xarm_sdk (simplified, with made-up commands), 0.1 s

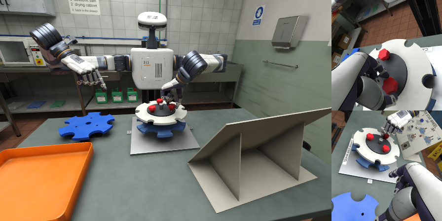R 491 -299 226, -16 6 -99, 34 94 0, 72, tips 15 -12 123, 15 106 124, 6 44 74, -10 40 66, -22 39 59. L 537 48 147, 0 0 -100, 80 60 0, 21, tips 15 -22 124, 15 -72 125, 6 -43 74, -9 -40 66, -21 -39 59. Base. Camera 1154 -100 420, -88 17 -44, 17 98 3
right.set_servo_cartesian([490.7, -299.3, 226.4, 179.8, -9.9, 159.9])
right.set_gripper_position(637)
right.move_thumb(15.1, -12.3, 123.0)
right.move_index(15.3, 105.6, 123.7)
right.move_middle(6.0, 43.7, 74.3)
right.move_ring(-9.8, 40.1, 66.1)
right.move_little(-21.7, 39.2, 59.5)
left.set_servo_cartesian([536.7, 47.8, 146.8, -179.8, 0.2, 127.2])
left.set_gripper_position(187)
left.move_thumb(15.3, -21.7, 124.1)
left.move_index(15.3, -72.1, 125.3)
left.move_middle(6.5, -43.5, 73.8)
left.move_ring(-9.4, -39.7, 66.0)
left.move_little(-21.3, -39.3, 59.4)
base.move(0.0, 0.0, 0.0)

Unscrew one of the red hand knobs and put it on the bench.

right.set_servo_cartesian([491.0, -300.2, 226.0, 179.7, -10.0, 159.9])
right.set_gripper_position(634)
right.move_thumb(14.9, -12.0, 123.1)
right.move_index(15.6, 105.6, 124.2)
right.move_middle(6.0, 43.7, 74.2)
right.move_ring(-9.8, 40.2, 66.0)
right.move_little(-21.5, 39.2, 59.4)
left.set_servo_cartesian([536.9, 47.3, 145.8, -179.8, 0.1, 124.7])
left.set_gripper_position(148)
left.move_thumb(15.2, -24.6, 124.1)
left.move_index(15.3, -68.2, 125.3)
left.move_middle(6.5, -43.5, 73.6)
left.move_ring(-9.5, -39.8, 65.4)
left.move_little(-21.2, -39.4, 59.5)
base.move(0.0, -0.1, 0.0)
